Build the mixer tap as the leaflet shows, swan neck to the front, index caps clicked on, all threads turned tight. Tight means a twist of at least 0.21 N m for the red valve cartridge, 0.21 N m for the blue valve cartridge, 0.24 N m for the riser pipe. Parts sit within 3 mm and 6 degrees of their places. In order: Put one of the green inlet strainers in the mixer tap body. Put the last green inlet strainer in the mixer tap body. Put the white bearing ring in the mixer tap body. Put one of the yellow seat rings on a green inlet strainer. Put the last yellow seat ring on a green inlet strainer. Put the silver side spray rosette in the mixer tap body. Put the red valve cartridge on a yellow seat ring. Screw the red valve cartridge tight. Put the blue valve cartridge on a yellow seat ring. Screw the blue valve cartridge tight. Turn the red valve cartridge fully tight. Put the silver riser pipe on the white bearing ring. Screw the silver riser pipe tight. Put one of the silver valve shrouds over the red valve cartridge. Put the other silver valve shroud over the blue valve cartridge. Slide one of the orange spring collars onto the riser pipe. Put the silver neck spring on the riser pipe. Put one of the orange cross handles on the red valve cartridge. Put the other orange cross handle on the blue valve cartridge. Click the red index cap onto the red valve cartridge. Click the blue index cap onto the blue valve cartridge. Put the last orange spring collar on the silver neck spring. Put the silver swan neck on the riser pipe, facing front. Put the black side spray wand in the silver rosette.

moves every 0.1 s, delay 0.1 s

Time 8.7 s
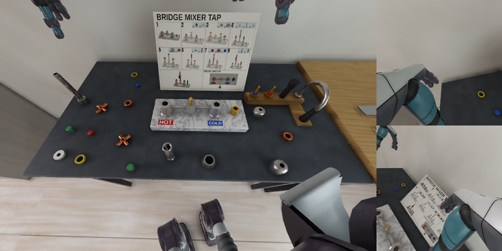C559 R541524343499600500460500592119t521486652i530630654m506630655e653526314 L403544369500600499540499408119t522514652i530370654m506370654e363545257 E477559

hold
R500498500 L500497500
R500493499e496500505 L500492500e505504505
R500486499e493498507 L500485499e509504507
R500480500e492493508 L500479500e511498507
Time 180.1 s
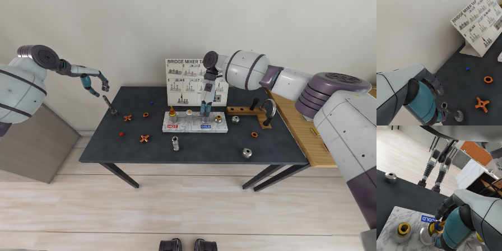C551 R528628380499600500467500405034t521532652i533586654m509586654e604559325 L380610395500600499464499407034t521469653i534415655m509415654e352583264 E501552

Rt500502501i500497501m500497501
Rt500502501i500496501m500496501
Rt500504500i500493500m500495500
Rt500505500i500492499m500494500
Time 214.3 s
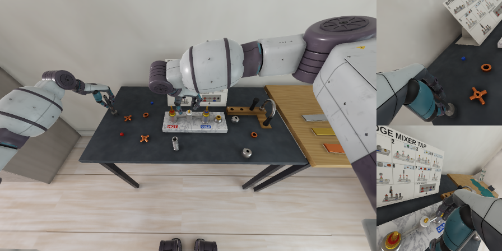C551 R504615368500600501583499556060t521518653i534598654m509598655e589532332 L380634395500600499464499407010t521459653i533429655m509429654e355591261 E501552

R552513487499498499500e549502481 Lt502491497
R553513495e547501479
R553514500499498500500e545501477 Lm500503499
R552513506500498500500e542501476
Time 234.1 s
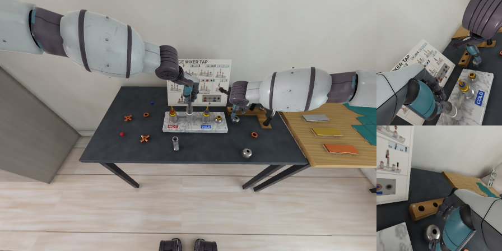C551 R578639385501600502577498564060t521518653i534598654m509599655e641537304 L505608379498600500440499420005t522455653i534434653m509425654e392511316 E501552

L504498504500524498500
L504498504500524499500
L504498504500525499500i498507497m499512494e492530502
L505498504500525499500e491547504
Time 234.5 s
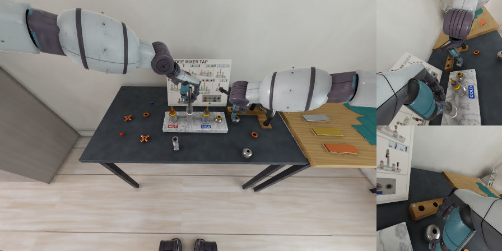C551 R578639385501600502577498564060t521518653i534598654m509599655e641537304 L504608379498600500415499447005t522455653i534434653m509426654e390511315 E501552

L504498504500525498500i497510495e493553504
L504498504500526498500e499551505
L505498504500530499500e510543509
L505498504500535500500e520533513
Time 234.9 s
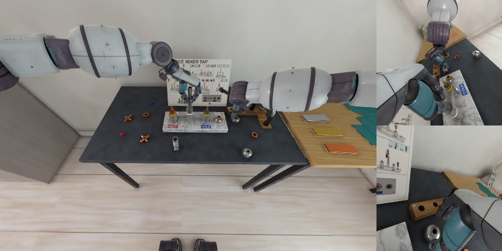C551 R578638385501600502577498564060t521518653i534598654m509599655e641537304 L504608379499600500403500477005t524456653i533433653m509427653e386531315 E501552

L505498503500540500500e528524516
L505498503499545499500e537518520
L506498503499551500500e548513523
L506498502500554500500e556508525
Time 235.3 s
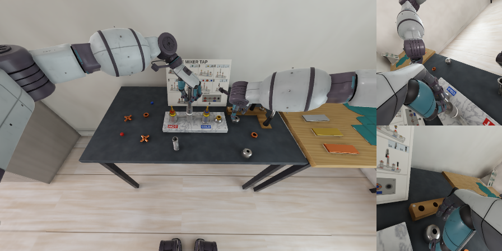C551 R578639385501600502577498564060t521518653i534598654m509599655e641537304 L504608379500600500409500542005t526455653i533432654m508428653e395542321 E501552

L507499501500556501500e562501524
L507499500500557501500e563497521
L507499500500557501500e560493517
L507499499500557502500e555478513
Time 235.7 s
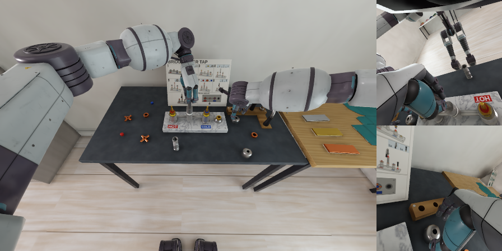C551 R578639385501600502577498564060t521518653i534598654m509599655e641537304 L504608380502600501468500595005t527454653i534431654m508428653e417544330 E501552

L507499498500554502500t498477491i498511496m500508496e550463510
L506499498500536502500t499491498i499504499m500503499e532471505
L505499498500515501500t499501500i499500500m500499500e515488502
Li499500500
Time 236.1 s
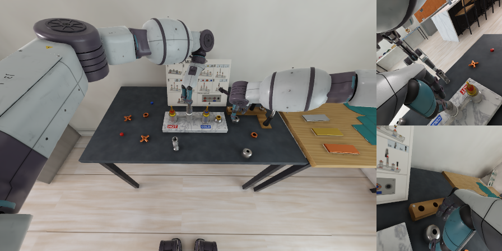C551 R577639385501600501577499564060t521518653i534598654m509599655e640537304 L504608380501600500530500595005t530454653i535429654m508428653e434534334 E501552

L504499498t497501499i499500499m500498500
Lt498501499m500498500
Lt498502499i500499499m500497500
Lt496506500i500494500m500493501
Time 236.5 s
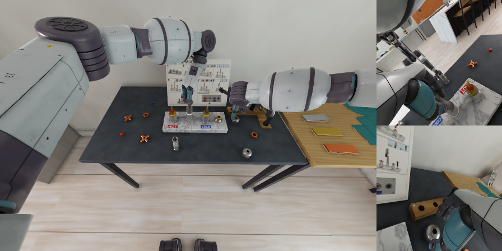C551 R577639385501600501577498564060t521518653i534598654m509599655e641537304 L505608380501600500531500595011t529458653i534426655m508426653e435533335 E501552

Lt494508500i499493499
Lt493507500i499494499
Lt496503501i499497500m501499501
Lt498500501i500500501
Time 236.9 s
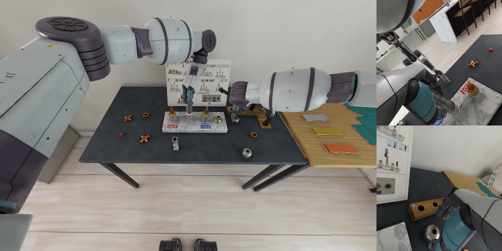C551 R577639385501600502577498564060t521518653i534598654m509599655e641537304 L505608380501600500531500595026t522465653i534419654m508420654e436533335 E501552

hold
hold
hold
L500500500500477500500i500499500m500499500
L500500500500454500500t500502500i500497500m500497500e470507496
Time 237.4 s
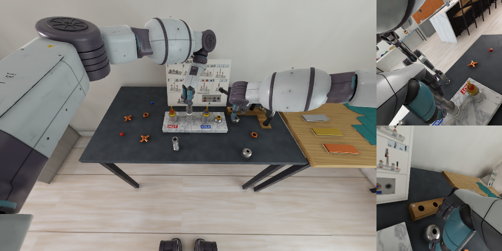C551 R577639385501600502577498564060t521518653i534598654m509599655e641537304 L505608380501600500531500595025t522465654i534420655m509420655e436533335 E501552

L498500501499444500500
L498499500499443499500e450502489
L498499500500443498500
L499498499500443498500e440495480
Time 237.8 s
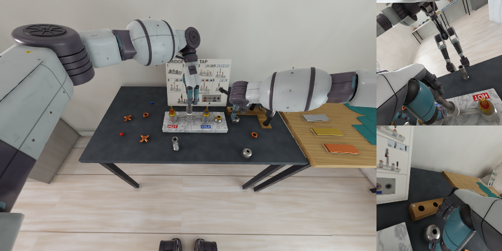C551 R577639385501600502577499564060t521518653i534598654m509599655e641537304 L505608379498600500459499591030t521467654i534417655m509417655e421535331 E501552

L500500499500444498500
L500498500500446498500e448484476
L500499499500452497500
L500499499501457497500e469472481
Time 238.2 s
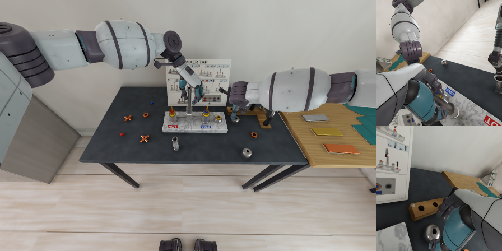C551 R577639385501600502577498564060t521518653i534598654m509599655e641537304 L505608380497600500409498542030t521467654i534417655m509417655e399531323 E501552

L501500499501461498500
L501498499501468498500e490462488
L501499498501474498500
L501500499501477499500
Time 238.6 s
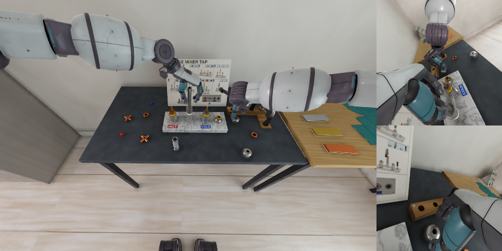C551 R577639385501600502577498564060t521518653i534598654m509599655e641537304 L505608380499600500402499482030t521467654i534417655m509417655e391518317 E501552

L501500500500478499500e517454496
L501500499500479500500
L500499499500480500500e524456496
L500500499500481500500e516476498
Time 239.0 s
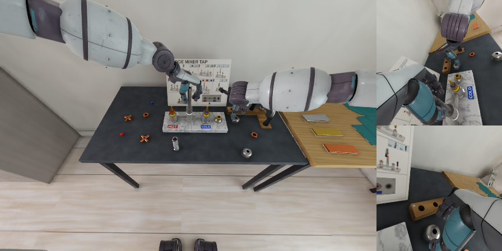C551 R577639385501600501577499564060t521518653i534598654m509599655e641537304 L505608380500600500415500447030t521467654i534417655m509417655e397499315 E501552

L500500500500481500500e503497500
L499501500501481500500e492512501
L499499501501480500500e488523503
L500500500500479500500e488530505
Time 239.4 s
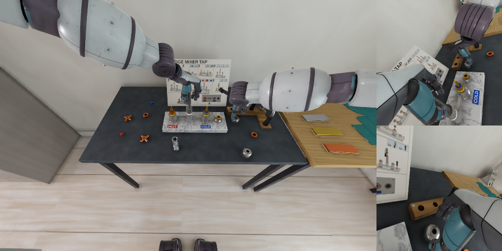C551 R577639385501600502577499564060t521518653i534598654m509599655e640537304 L505608379500600500433500426030t521467654i534417655m509417655e399495315 E501552

L500499500500470501500e492535508
L500500500500461501500
L501500500500453500500
L502500500500448501500e541502520
